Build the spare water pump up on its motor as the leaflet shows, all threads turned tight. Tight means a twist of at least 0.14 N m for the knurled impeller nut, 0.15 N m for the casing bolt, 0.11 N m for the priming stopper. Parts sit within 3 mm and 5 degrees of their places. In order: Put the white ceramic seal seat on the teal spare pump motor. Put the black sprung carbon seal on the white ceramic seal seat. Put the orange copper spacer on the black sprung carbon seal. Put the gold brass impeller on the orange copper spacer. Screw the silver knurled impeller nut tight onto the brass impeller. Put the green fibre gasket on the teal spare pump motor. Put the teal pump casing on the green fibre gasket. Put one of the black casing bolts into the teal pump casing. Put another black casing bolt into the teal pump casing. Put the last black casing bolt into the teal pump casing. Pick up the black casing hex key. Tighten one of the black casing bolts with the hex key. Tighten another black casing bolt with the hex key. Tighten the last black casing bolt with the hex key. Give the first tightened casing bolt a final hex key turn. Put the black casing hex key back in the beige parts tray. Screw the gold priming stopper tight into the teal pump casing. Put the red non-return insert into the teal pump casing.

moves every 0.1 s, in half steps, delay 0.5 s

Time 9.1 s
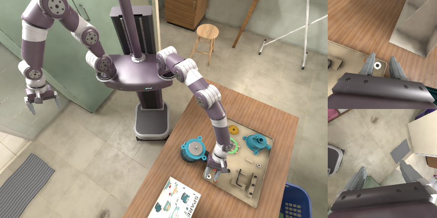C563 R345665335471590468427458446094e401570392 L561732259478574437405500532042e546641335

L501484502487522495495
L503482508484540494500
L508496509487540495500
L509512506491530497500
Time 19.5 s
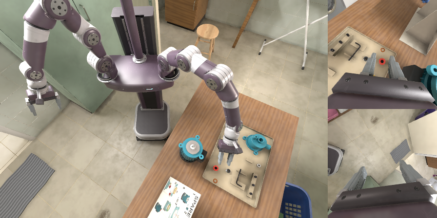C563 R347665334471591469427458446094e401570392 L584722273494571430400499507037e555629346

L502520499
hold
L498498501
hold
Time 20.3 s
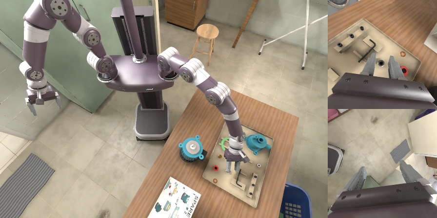C563 R347665334471590469427458446094e401570392 L593736269501571430400499497037e557646344

L498536497
L500524500
L498518501
L498508501
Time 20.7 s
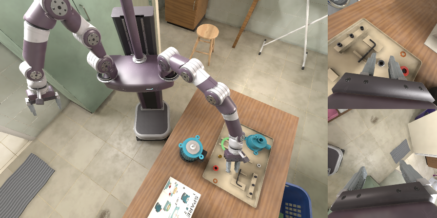C563 R346665334471590469427458446094e401570392 L593739268502571429400500497037e557650344

hold
hold
L498496501499500498463
hold
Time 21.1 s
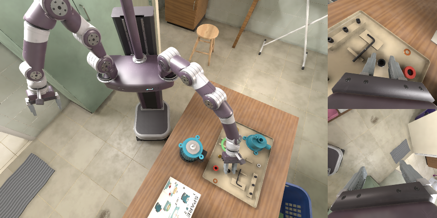C563 R347665334471590469427458446094e401570392 L593746267502571429400500497037e556657344

hold
L499498503
hold
hold
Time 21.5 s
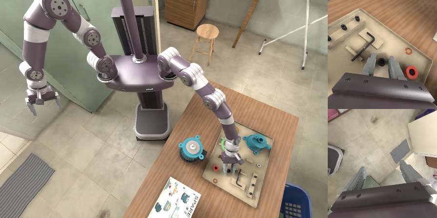C563 R347665334471590469427458446094e401570392 L593747267502571429400500497037e556658344

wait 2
L498496501
L498486501
L498474501
L498462504
L494452506500502500500
L484442516500506500500
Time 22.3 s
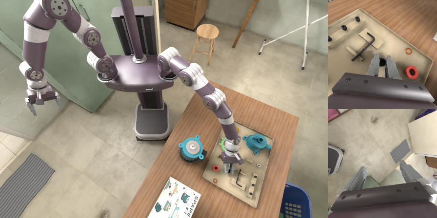C563 R347665334471590469427458446094e401570392 L593747267502570429400501497021e556658344

L469434528501510502500
Re499500498 L448428547501514502500e495396513
L430424561501518502500
L423424569501522502500
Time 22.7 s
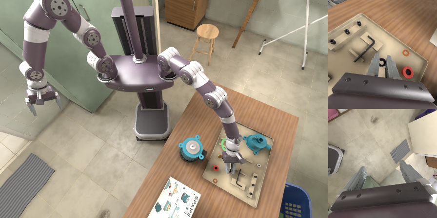C563 R347665334471590469427458446094e401570392 L592739268502570429400501498021e556650344

L420426571501524502500
L420424571501524502500
L420424571501522502500
L420424571501524502500
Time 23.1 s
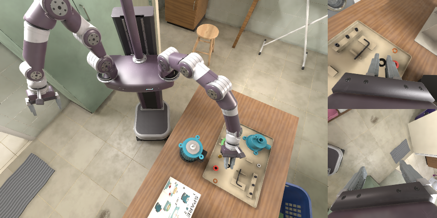C563 R347665334471591469427458446094e401570392 L583726276497570429400501506021e555630347

L420426571501524502500
L423428569501522502500
L430434564501520502500
L440446555501518502500
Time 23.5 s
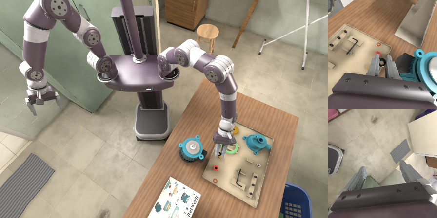C563 R347665334471591469427458446094e401570392 L567711290486570430402501520021e549610355

L453458541501516502500
L472474523
hold
hold
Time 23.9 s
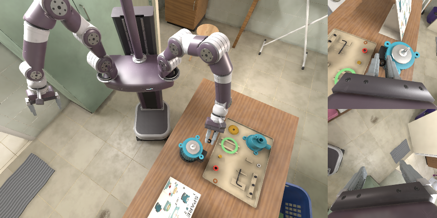C563 R346665334471590469427458446094e401570392 L550694305476570433406502535021e541594365

hold
hold
hold
B498503495
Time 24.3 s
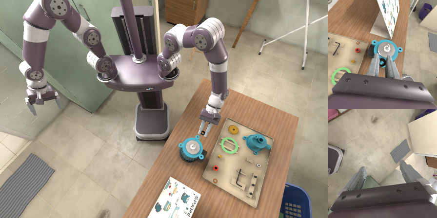C563 R346665334471590469427458446094e401570392 L545690309472570435408501540021e537589369

B493510481
B487521463
B482530448
B479535440
B479536438
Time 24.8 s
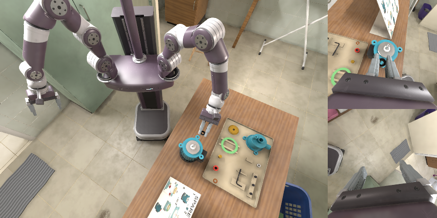C563 R346665334471591469427458446094e401570393 L546690309472570435409501540021e537589369

B481532446
B486524459
B493512478
hold
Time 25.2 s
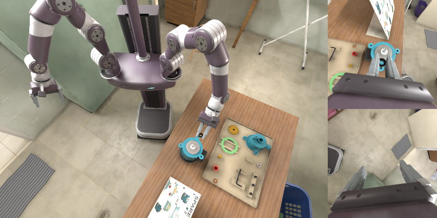C563 R347665353468591472421458455094e410570407 L542690305465570439414501551021e541589365

hold
hold
hold
hold
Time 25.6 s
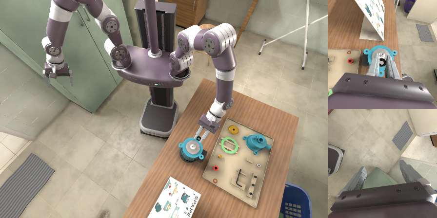C563 R352664375464590477416458466094e419570418 L539690301456570444422500562021e544589361

hold
hold
hold
L489498488
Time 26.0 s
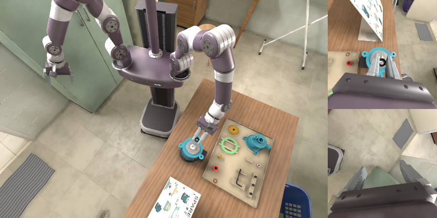C563 R351665375464591477416458466094e419570418 L537690300456571444422501563021e544589361

L482498476
L479500473
L483502478
L488506486
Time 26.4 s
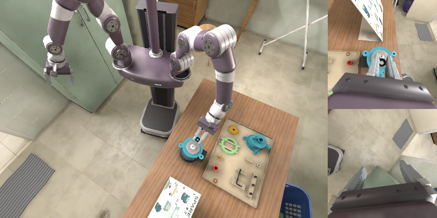C563 R351665375464590477416458466094e419570418 L538690301456570444422501562021e544589361

L494512494
L499518498
L501522502
L501526502
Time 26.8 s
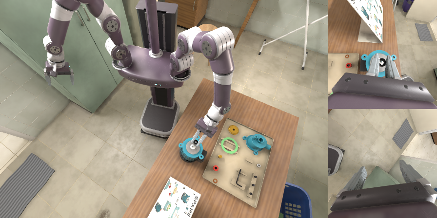C563 R351665375464590477416458466094e419570418 L534691296456571445422500563021e542590358

L501528502
L499528503
L498526501
L498518501
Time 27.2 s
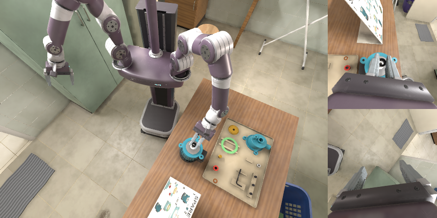C563 R351665375464590477416458466094e419570418 L533694294456570444422500563021e543592355

L498516501
hold
hold
hold
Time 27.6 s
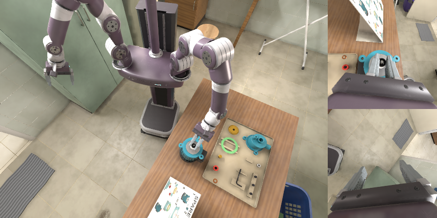C563 R351665375464590477416458466094e419570418 L533700294456570444422501562021e544596353

L498502501500500500518
hold
hold
hold
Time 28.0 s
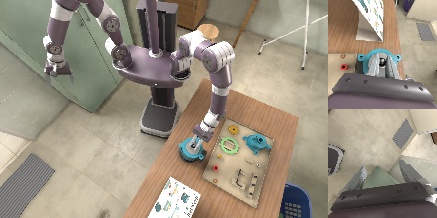C563 R351665375464590477416458466094e419570418 L533702294456570444422501562020e545598352

hold
hold
L501492502
L503482505
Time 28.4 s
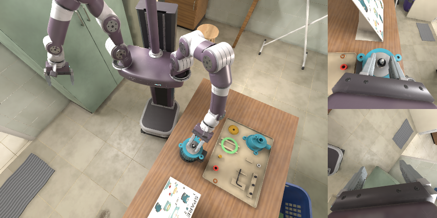C563 R351665375464591477416458466094e419570418 L533703294456570444422501562038e545598352

L506468508
L506458513
L513448505
L527438489498498501500
L545442463497496502500
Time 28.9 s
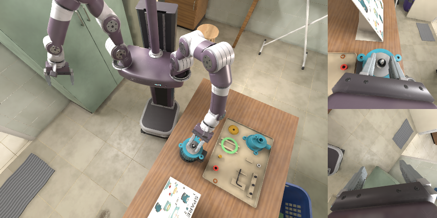C563 R351665375464591477416458466094e419570418 L533701295456570444422501562038e545597353

L564458430495494503500
L577476410496492505500
L583490401495492503500
L581510405495492503500
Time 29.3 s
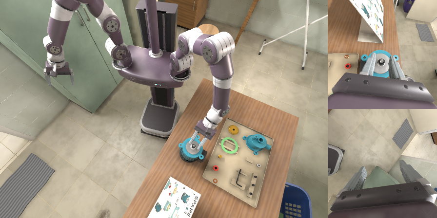C563 R351665375464591477416458466094e419570418 L538689294457570443421501561038e544590358

L576532408492490503500
L567560421491488504500
L552586438491488504500
L539606457492488503500
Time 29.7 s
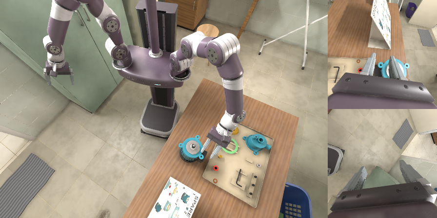C563 R351665375464591477416458466094e419570418 L554685275457567439418500558038e550595352

L526618470492488503500
L517618482492490503500
L513612487494490502500
L509600489496492501500
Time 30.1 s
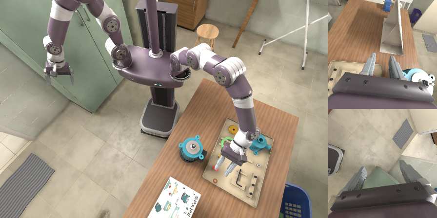C563 R351665375464591477416458466094e419570418 L566697262459564435415500553038e559614342

L506580494
L502560499497496499500
L501546502
L499532503
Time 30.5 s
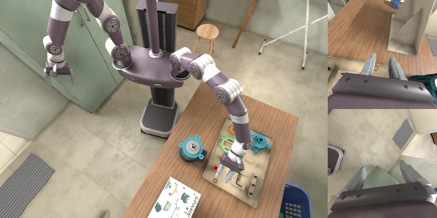C563 R351665375464591477416458466094e419570418 L570724256462560430412499547038e564637336

hold
hold
hold
L498498501
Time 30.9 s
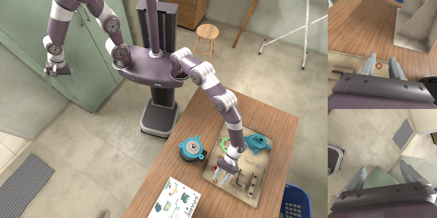C563 R352665375464590477416458466094e419570418 L571735255463559428411500546038e564651336

hold
L499510498
L498528494
L497540492
L498538497498500501500
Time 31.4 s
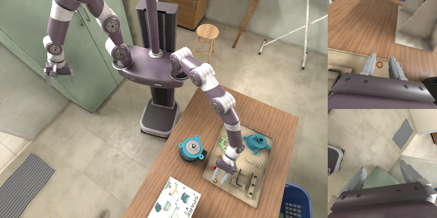C563 R351665375464590477416458466094e419570418 L571737255463559428411500545038e564653336

L499530498497500499500
L500522500
L500512500
L499504503
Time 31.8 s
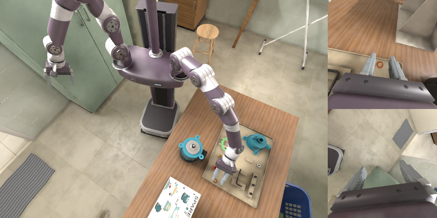C563 R351665375464591477416458466094e419570418 L571741254463559428411500546038e563659335

hold
hold
hold
L498500501500500500462
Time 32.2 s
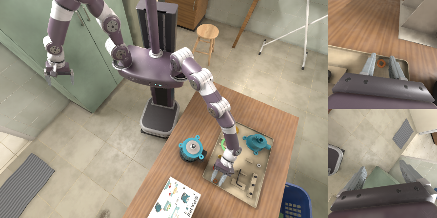C563 R351665375464590477416458466094e419570418 L571747253463559428411500546038e563666336

hold
hold
hold
hold
L498498504
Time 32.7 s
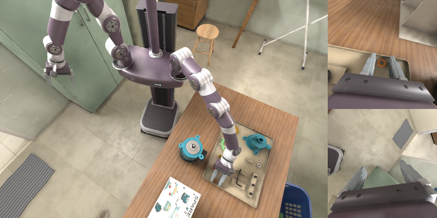C563 R351665375464590477416458466094e419570418 L571747253463558427411500546038e563666336

L498488504
L499476503
L499460503
L498450504
L496434505
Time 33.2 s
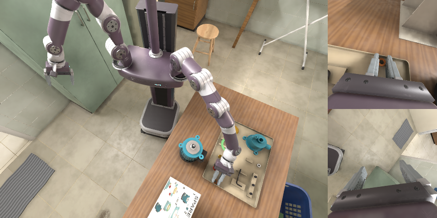C563 R351665375464590477416458466094e419570418 L571747253463558427411500546023e563666336

L494420509
L490398514
L486384519
L484374523501504502500
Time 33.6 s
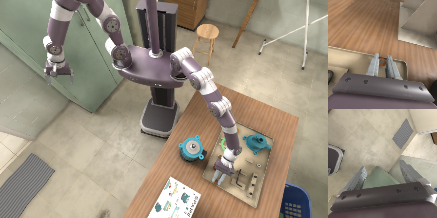C563 R351665375464590477416458466094e419570418 L571742254463558427411500545023e563658336

L482374527
L474382537
L466390550500504500500
L452410568
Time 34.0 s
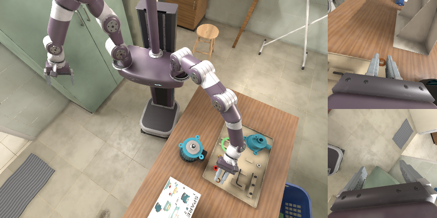C563 R352665375464590477416458466094e419570418 L570725255464558427411501545023e563637337

L440434586
L432464596
Re500502500 L430484600501504502500e470444545
L433498598
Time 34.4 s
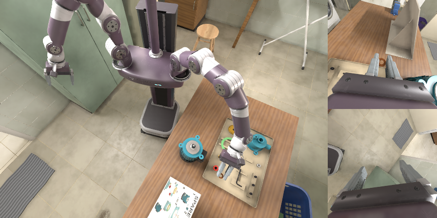C563 R351665375464590477416458466094e419570418 L565700262463558427411500546023e558613344

L439504589
L448506573
L460506558
L470506545
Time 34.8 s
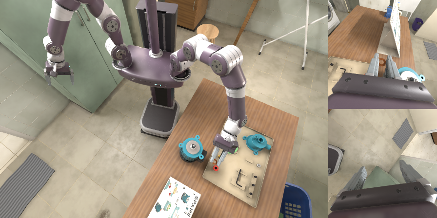C563 R351665375464591477416458466094e419570418 L551688282463558428412501547023e551597355

L478504532500502500500
L488502518
hold
hold
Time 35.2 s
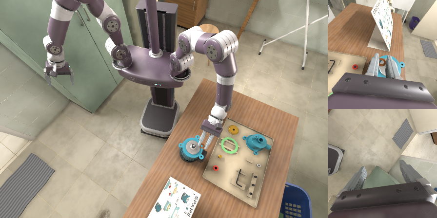C563 R351665375464590477416458466094e419570418 L540689297462558428412501547023e546592361

hold
hold
hold
L501500502
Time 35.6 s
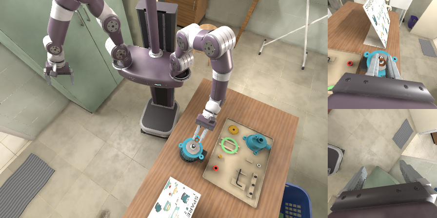C563 R351665375464590477416458466094e419570418 L537690301461558428412501548023e546591363

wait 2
L501498502
hold
L499498498
L491498487
L485500474
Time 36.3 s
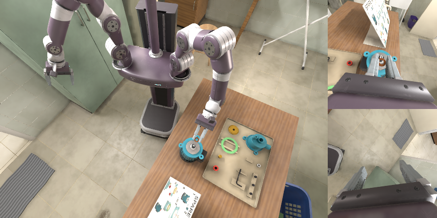C563 R351665375464590477416458466094e419570418 L538690301461558428412501548023e546592363

L484502472
L487504477
L491506487
L497510495
L499516498
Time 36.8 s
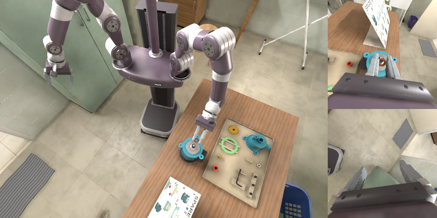C563 R351665376464590477416458466094e419570418 L536690299461558429412501548023e545592361

L500520500
L498522501
L499522503
L501520502
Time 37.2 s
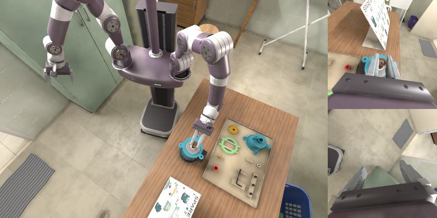C563 R351665375464590477416458466094e419570418 L534692295461558429412501548023e544594358

L501516502
hold
hold
hold
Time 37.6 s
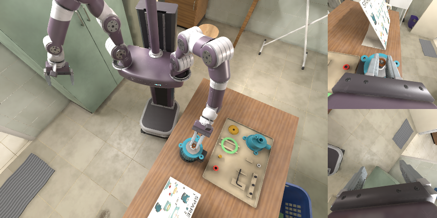C563 R351665375464591477416458466094e419570418 L534697295461558428412501548023e545597356

L501500502500500500540
L501500502500500500540
L500498500500500500540
L498498501500500500523
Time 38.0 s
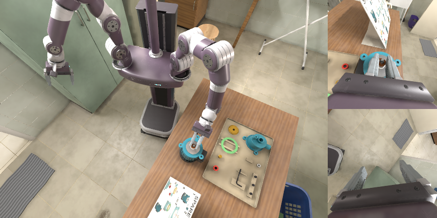C563 R351665375464590477416458466094e419570418 L534699295461558428412501548023e546599355

hold
hold
L501498502
hold
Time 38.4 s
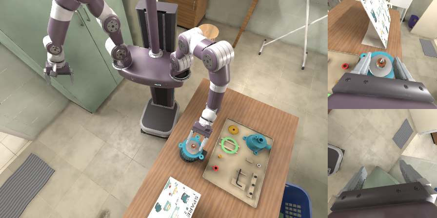C563 R351665375464590477416458466094e419570418 L534699295461558428412501548081e546599355

L502492503
L503484508
L507474514
L513466520
L531476525500496500500
L554500531503488501500
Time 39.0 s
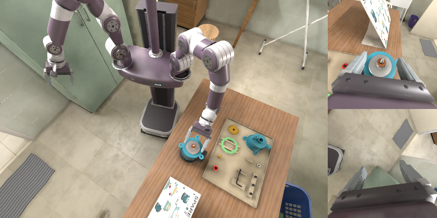C563 R351665375464590477416458466094e419570418 L534699295461558428412501548086e546599355

L581524537504480499500
L599540544507474500500
L609546547507472500500
L613550549508472497500
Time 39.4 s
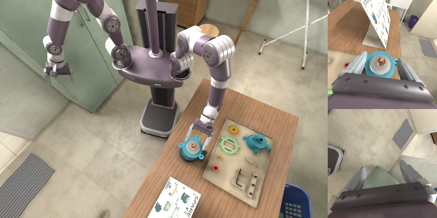C563 R351665375464591477416458466094e419570418 L537693298462558428412501548086e546594360

L613552549508470497500
L612552552508470497500
L611550551508470497500
L612550552509470499500
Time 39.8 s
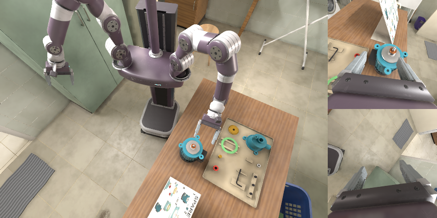C563 R351665375464591477416458466094e419570418 L554699306472560425406499534086e557598364

L611548551509470499500
L611548551508472497500
L608550550508472497500
L600552548508472497500
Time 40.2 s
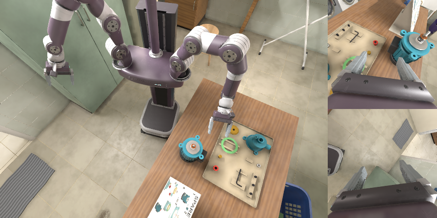C563 R351665375464591477416458466094e419570418 L580711318490565424401498512086e569606371

L579550538506476498500
L556550525503484498500
L532548515503490498500
L514542507
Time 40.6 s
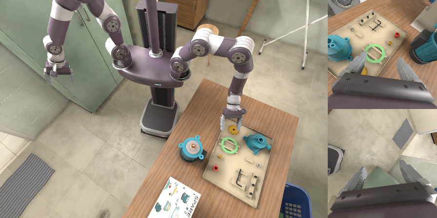C563 R351665375464591477416458466094e419570418 L600720327502568427400498495086e580615377

L505528504
L501512502
hold
hold
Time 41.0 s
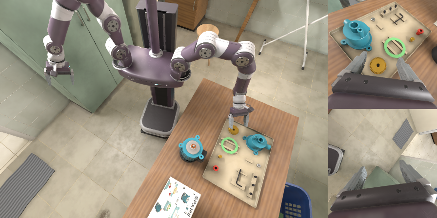C563 R352665376464590477416458466094e419570418 L614731334512570430402499482086e585625380

hold
hold
L491520494
L486540490499500498500
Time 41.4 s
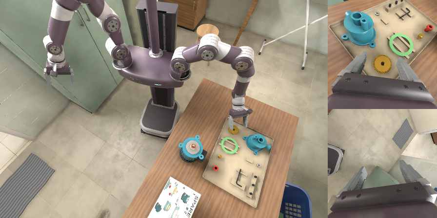C563 R352665375464590477416458466094e419570418 L616736335514571431402499480086e586629380

L489544491
L494536494
L496528498
L498518501
L498508501
